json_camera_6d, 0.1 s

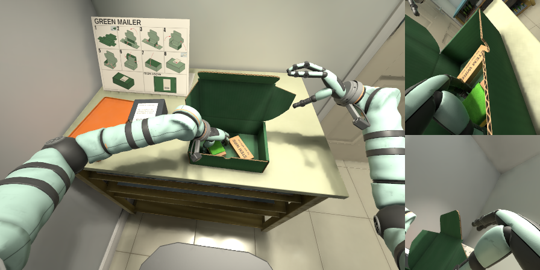R 246 -122 451, -87 14 47, -40 -76 -52, 81, tips 13 -11 103, 18 88 105, 3 89 105. L 44 43 591, -2 53 85, -92 33 -23, 65, tips 12 -1 104, 17 -81 105, 3 -76 105. Base. Head 7 43. Camera 1328, -2 -61 -79
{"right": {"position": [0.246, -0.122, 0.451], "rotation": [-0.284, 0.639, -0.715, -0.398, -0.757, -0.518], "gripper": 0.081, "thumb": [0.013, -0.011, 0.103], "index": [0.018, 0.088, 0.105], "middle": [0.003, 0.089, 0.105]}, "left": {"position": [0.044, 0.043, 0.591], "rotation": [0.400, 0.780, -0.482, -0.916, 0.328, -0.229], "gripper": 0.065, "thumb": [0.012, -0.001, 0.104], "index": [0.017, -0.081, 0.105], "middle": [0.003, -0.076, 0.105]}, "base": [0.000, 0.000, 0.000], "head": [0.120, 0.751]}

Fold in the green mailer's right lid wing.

{"right": {"position": [0.271, -0.127, 0.463], "rotation": [-0.312, 0.512, -0.800, -0.361, -0.843, -0.398], "gripper": 0.081, "thumb": [0.012, -0.010, 0.103], "index": [0.018, 0.089, 0.105], "middle": [0.003, 0.089, 0.105]}, "left": {"position": [0.042, 0.048, 0.599], "rotation": [0.400, 0.779, -0.483, -0.916, 0.326, -0.233], "gripper": 0.061, "thumb": [0.013, -0.003, 0.105], "index": [0.018, -0.078, 0.105], "middle": [0.003, -0.077, 0.105]}, "base": [0.000, 0.000, 0.000], "head": [0.120, 0.751]}
